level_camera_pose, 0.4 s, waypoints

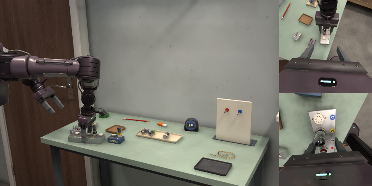R -296 626 1522, -13 99 3, -26 0 -97, 59. L -439 484 1560, 62 77 -17, -26 0 -97, 80. Camera 1489, -1 26 97, 100 5 0
R426656631487599503474500403059 L390621640562577483474500403080

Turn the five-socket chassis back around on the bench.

R426654631486599504474500403049 L390621640562577484475500403080
